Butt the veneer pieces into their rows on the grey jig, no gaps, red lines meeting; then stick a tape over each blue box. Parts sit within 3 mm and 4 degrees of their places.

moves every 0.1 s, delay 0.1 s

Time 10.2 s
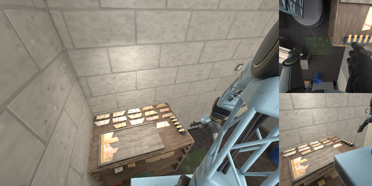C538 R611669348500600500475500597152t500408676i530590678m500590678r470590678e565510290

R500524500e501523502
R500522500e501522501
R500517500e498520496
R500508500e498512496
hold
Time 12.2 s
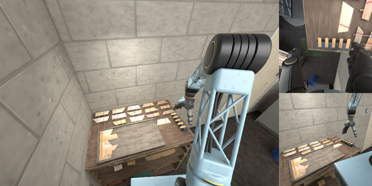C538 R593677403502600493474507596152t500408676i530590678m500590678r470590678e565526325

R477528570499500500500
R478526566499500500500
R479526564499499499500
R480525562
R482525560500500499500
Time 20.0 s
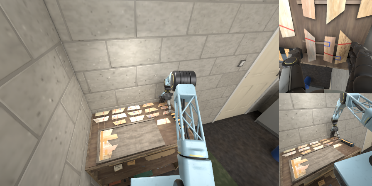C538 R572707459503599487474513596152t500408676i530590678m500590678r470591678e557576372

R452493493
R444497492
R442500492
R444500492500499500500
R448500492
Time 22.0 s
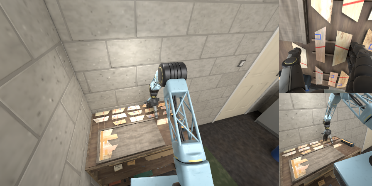C538 R535708439504599488472513595152t500408676i530590678m500590678r470591678e538561363

R500503499
R501501494500502500500
R501500490500503500500
R501500491
R501499495500501500500
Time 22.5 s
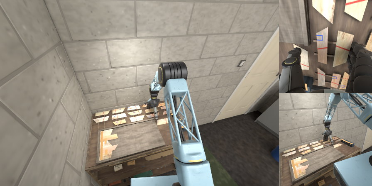C538 R535709436503599488474513596152t500408676i530590678m500590678r470591678e537560363

R501497497
R500495501
R496494513
R492495526
R488497539
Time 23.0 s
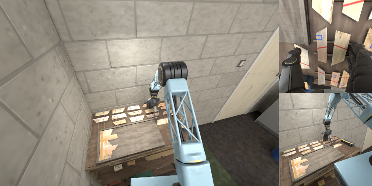C538 R534707439503599488475513596152t500408676i530590678m500590678r470591678e537560362

R486499546
R489502539
R493505526500499500500
R497505513
R498505505
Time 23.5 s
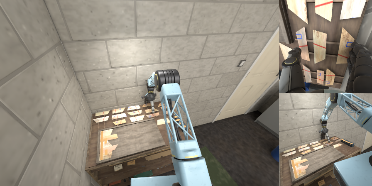C538 R529708457503599486474514596152t500408676i530590678m500590678r470591678e535574371

R499503501
R501502499
R502502493
R504501487500501500500
R505500480
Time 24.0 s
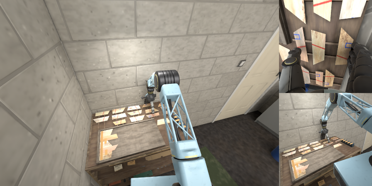C538 R529709456503599488474513596152t500408676i530591678m500591678r470591678e535575371

R505500479
R504500484
R502500491
R501498496
R500495499
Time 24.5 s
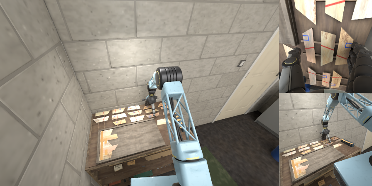C538 R531709448503599488475513596152t500408676i530591678m500591678r470591678e536568368

R500495500
hold
hold
R492497499500501500500
R482493497
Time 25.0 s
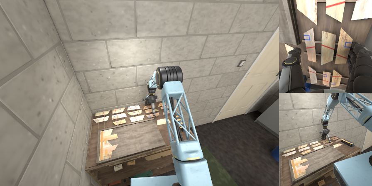C538 R531708448503599487475513596152t500408676i530591678m500591678r470591678e536567367

R465492495500501500500
R453493493500501500500
R444496492500501500500
R442499492500502500500
R443500492
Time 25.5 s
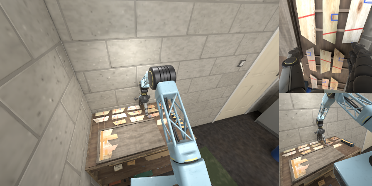C538 R509705445503599487477513597152t500408676i530591678m500591678r470591678e526566364

R447500493500501500500
R459500494500501500500
R474500496500501501500
R489500498
hold
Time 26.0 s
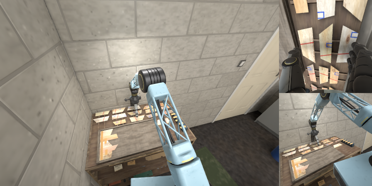C538 R488705442503599487480513597152t500408676i530591678m500591678r470591678e514568362

hold
hold
R503499492500499500500
R505499482500498500500
R507501473500497500500
R509505470500497499500
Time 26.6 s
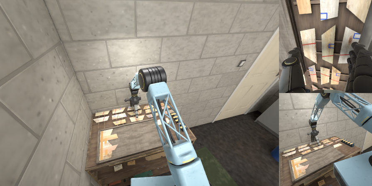C538 R489705439502599487478513597152t500408676i530591678m500591678r470591678e514565361

R508507475500498499500
R505507482500498500500
R503506491
R502506497
R500505500
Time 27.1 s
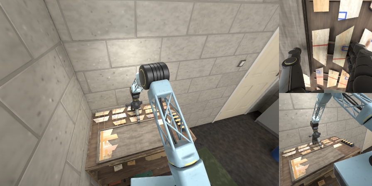C538 R492708428503599488474512596152t500408676i530591678m500591678r470591678e515559357

R500503499
R501501494500501500500
R503500489e497494494
R503500490
R501499493
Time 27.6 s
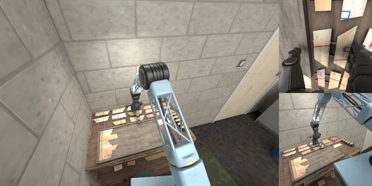C538 R492709425503599488475513596152t500408676i530591678m500591678r470591678e514559356

R501496497
R500494501
R497493513500501500500
R493495527500502500500
R489498541500503500500
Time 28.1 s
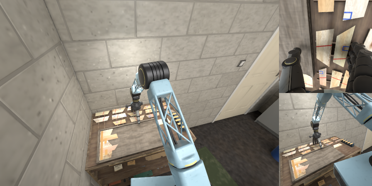C538 R492707426503599488476513596152t500408676i530591678m500591678r470591678e514558356

R487500547
R488502540500502500500
R492504527
R496505514
R499504506
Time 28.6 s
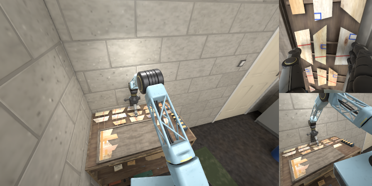C538 R486707445503599487479514597152t500408676i530591678m500591678r470591678e512572364

R500504501
R500502498
R502501494
R504500489500499500500
R506500484500497500500
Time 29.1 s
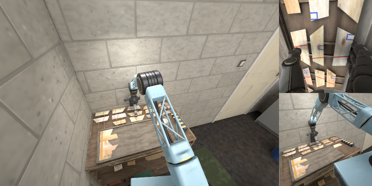C538 R486709446503599487479513597152t500408676i530591678m500591678r470591678e512573365

R506500482500497500500
R505500486500498500500
R503500492
R501497498
R500495499
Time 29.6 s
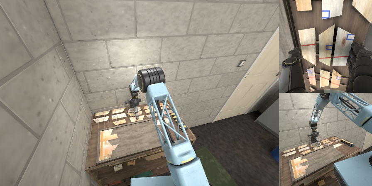C538 R489709439503599488476512596152t500408676i530591678m500591678r470591678e513567362

R500495500
R500498500
hold
hold
R492497499
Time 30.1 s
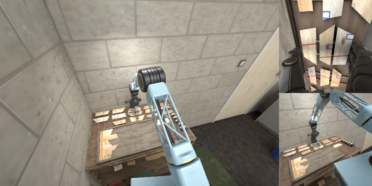C538 R489708439503599488476513596152t500408676i530591678m500591678r470591678e513566361

R481493497
R465492494
R452493493
R444496492
R442499491
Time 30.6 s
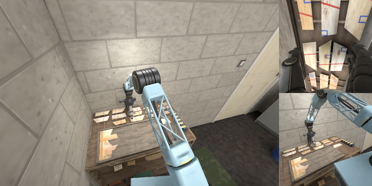C538 R472705436503599487476513596152t500408676i530591678m500591678r470591678e507567359

R443500490
R447500491
R459500494
R474499497
R489500499
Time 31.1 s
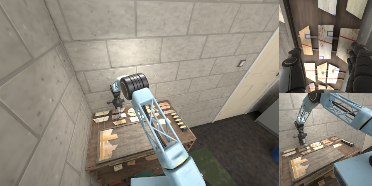C538 R447705432504599487476513596152t500408676i530591678m500591678r470591678e493573356

hold
R500500501
hold
R501499499
R503499491
R505499482
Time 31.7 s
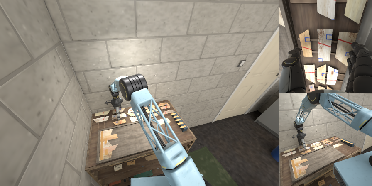C538 R445705432503599487476513596152t500408676i530591678m500591678r470591678e491574356

R507502472
R509505468500499500500
R508507473
R505507482500499500500
R502507492
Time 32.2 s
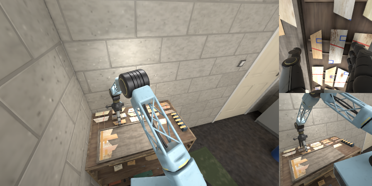C538 R448706420503599488475512596152t500408676i530591678m500591678r470591678e493565351

R501505497
R501504500
R501503499
R501501496
R502500492
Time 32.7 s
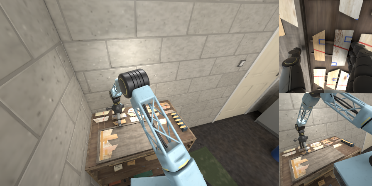C538 R449709417503599488475513596152t500408676i530591678m500591678r470591678e492565351

R502499489500501500500
R503500488
R503500491
R502499495
R500497498
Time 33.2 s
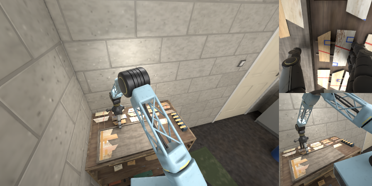C538 R450709412503599488475512596152t500408676i530591678m500591678r470591678e493562349

R499495502
R496493514
R493494528500501500500
R490498543
R488500550
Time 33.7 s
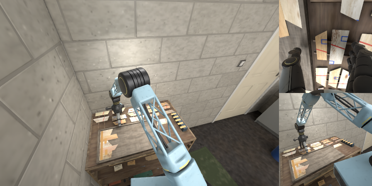C538 R448707418503599488476513596152t500408676i530591678m500591678r470591678e492564350

R489502542
R492504529
R496504514
R499505506
R500504501
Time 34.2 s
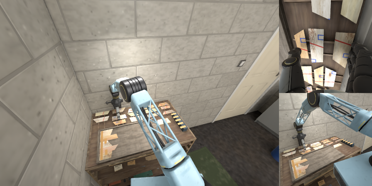C538 R444708436503599487476513596152t500408676i530591678m500591678r470591678e491580359

R501503499
R502501494
R504500488
R505500482
R505500481
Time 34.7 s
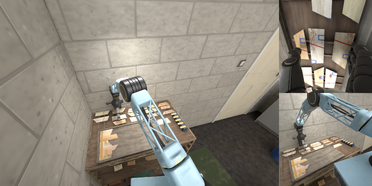C538 R444709434503599488476512596152t500408676i530591678m500591678r470591678e491578358

R504500485
R502499492
R501497497
R500495499
hold
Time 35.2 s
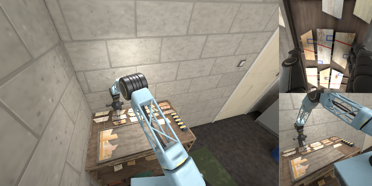C538 R446709428503599488476512596152t500408676i530591678m500591678r470591678e492572355

R500498500
hold
hold
R493496499
R482493497
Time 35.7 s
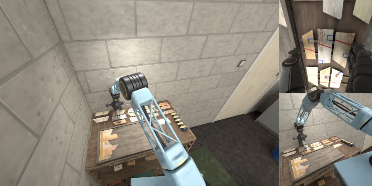C538 R446708428503599488476513596152t500408676i530591678m500591678r470591678e492572355

R466492494
R453494492
R445497492500501500500
R442499491
R444500491
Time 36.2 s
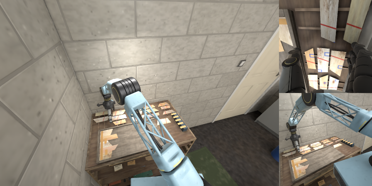C538 R424705424503599488477513596152t500408676i530591678m500591678r470591678e483577352

R448500492500501500500
R461500494
R475500496
R489499498
R497499499
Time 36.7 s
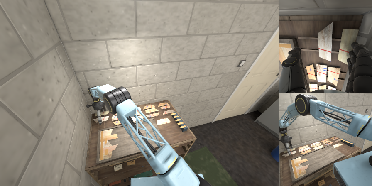C538 R403704421503599487478513597152t500408676i530591678m500591678r470591678e471590350

R500500500
hold
R501500499
R503500492500499500500
R505500483500498501500
R506502473500497501500
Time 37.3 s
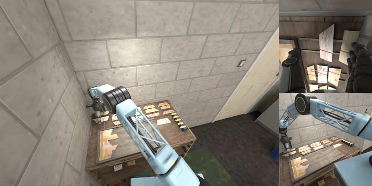C538 R403705419503599487477513596152t500408676i530591678m500591678r470591678e471589349

R507504469500497500500
R506507473500497500500
R504507482500498500500
R503506491
R501505497
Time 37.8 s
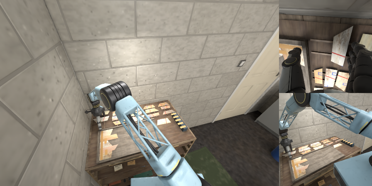C538 R406708406503599488473512595152t500408676i530591678m500591678r470591678e472578344

R500504500
R500503500
R501501497
R502500493500501500500
R502499490
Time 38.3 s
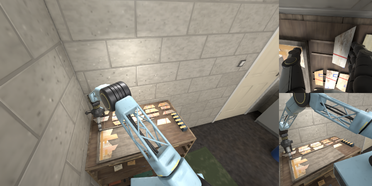C538 R406709405503599488473513595152t500408676i530591678m500591678r470591678e471579344

R502499489500502500500
R502499492
R502500495
R501497499
R500495502
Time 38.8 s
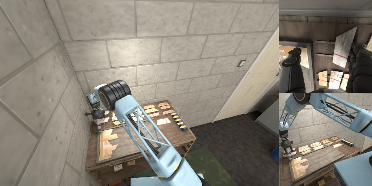C538 R407709401503599488475512596152t500408676i530591678m500591678r470591678e472575341

R497493514
R494495527500501500500
R491497541
R490500547500501500500
R491502541500501500500
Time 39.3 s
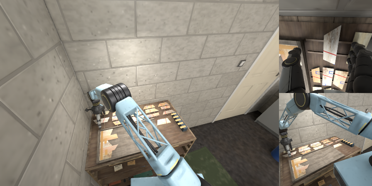C538 R404706414503599488476513596152t500408676i530591678m500591678r470591678e471582346

R494504528
R497504515
R499505506
R499504501
R500503499
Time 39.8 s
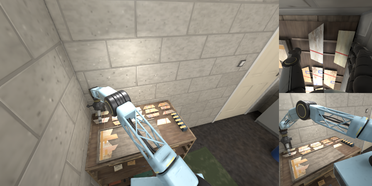C538 R402709425503599487477513596152t500408676i530591678m500591678r470591678e470598352

R502501494
R504500488
R505500482500499500500
R506500479
R505500484500499500500
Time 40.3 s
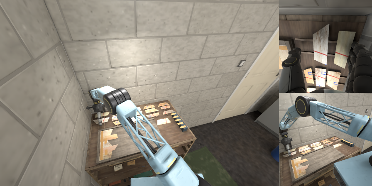C538 R403709420503599488476512596152t500408676i530591678m500591678r470591678e470592350

R504499490499499500500
R502497497
R501495500
R500495500
hold
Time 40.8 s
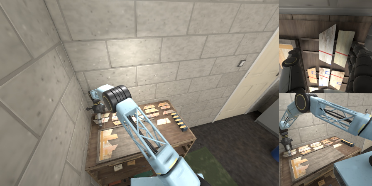C538 R404708416503599487475513596152t500408676i530591678m500591678r470591678e471586348

hold
hold
R500495500t500503500i500497500m500497500r500497500
R501489500t500506500i500493500m500493500r500493500
R504480500t500509500i500491500m500491500r500491500e502486494
R510475500t500510500i500490500m500490500r500490500
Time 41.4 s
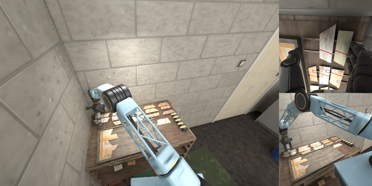C538 R405705416503599487475513596149t500412676i530585678m500585678r470585678e472585348

R521478499501500500500t500509500i500490500m500490500r500490500
R534486500t500508500i500490500m500490500r500490500
R542492500501500500500t500507500i500490500m500490500r500490500
R544497500t500506499i500489500m500489500r500489500
R545499500501500500500t500506499i500489500m500489500r500489500
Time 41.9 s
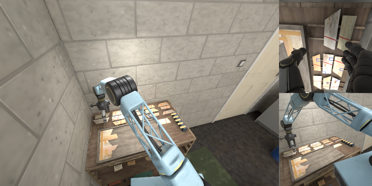C538 R419697416502599489475511596120t500425677i530569678m500569678r470569678e479571345

R545500500t500507499i500489500m500489500r500489500
R546499500t500508500i500489500m500489500r500489500
R545500499501501500500t500509500i500489500m500489500r500489500
R545500500t500510500i500489500m500489500r500489500
R545499499501500500500t500510500i500489500m500489500r500489500
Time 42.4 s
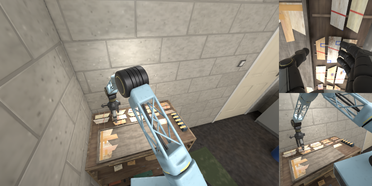C538 R443697416501600491475509597093t500435676i530552678m500552678r470552678e491559344

R546499500t500510500i500488500m500488500r500488500
R546500500501500500500t500510500i500488500m500488500r500488500
R545499500t500510500i500489500m500489500r500489500
R545500499t500510500i500495500m500495500r500495500
R545499500501500500500t500511500i500496500m500496500r500496500
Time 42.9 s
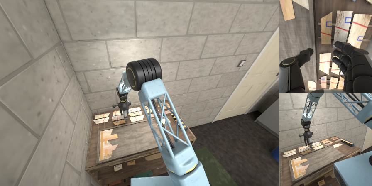C538 R467697416501600493475507597062t500449676i530535678m500535678r470535678e503551344

R545500500t500512500
R545499499501500500500t500512500
R545500499t500505499i500496499m500496499r500496499
R545500500501501500500t500501500i500499500m500499500r500499500
R545500500t500503500
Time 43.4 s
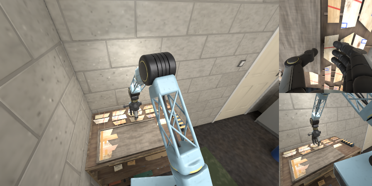C538 R491697415500600495475505597045t500463676i530531678m500531678r470531678e515545344

R546500500501500500500i500501500m500501500r500501500
R545499500
R545499499501500500500
R545500499
R546500500501500500500
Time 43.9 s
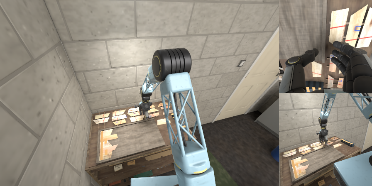C538 R515697415500600497476503597043t500466676i530532678m500532678r470532678e528541344

R546500500
R545500500501501500500
R545500499
R545501500501500500500
R545502500
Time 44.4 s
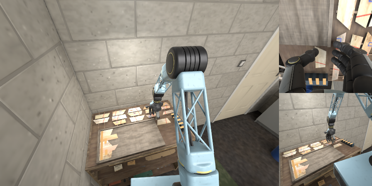C538 R539697415499600498476502597043t500466676i530532678m500532678r470532678e541538343

R543504500501500500500
R540505499
R531505499501500500500
R520504500
R509502500
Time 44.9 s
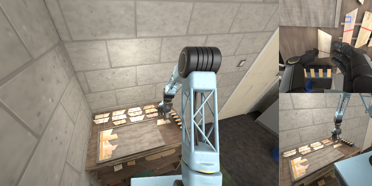C538 R558699415499600500476500597043t500466676i530532678m500532678r470532678e553539344

hold
hold
hold
R500514500500501499500
R500527500
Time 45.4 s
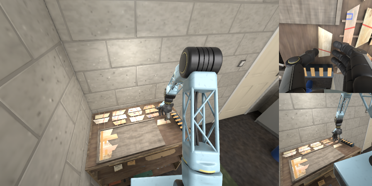C538 R560700415499600500476500597043t500466676i530532678m500532678r470532678e554539344

R499531501500500499500
R500524501
R500516499
R500511499
R500506500
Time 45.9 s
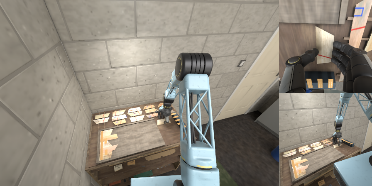C538 R560713415500600500476500597043t500466676i530532678m500532678r470532678e554546352

R500503500
hold
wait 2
Rt500504500i500497500m500497500r500497500
Rt500505500i500495500m500495500r500495500
Rt500505500i500495500
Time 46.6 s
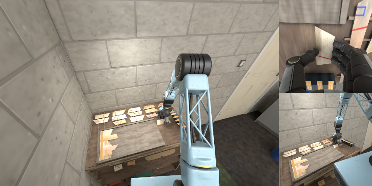C538 R560714415500600500476500597040t500467676i530531678m500531678r470531678e554547353

Rt500505500i500495500m500495500r500495500
Rt500503499i500499500m500499500r500499500
Rt500506498i500498499m500498499r500498499
R500497500
R500492500
R500484500
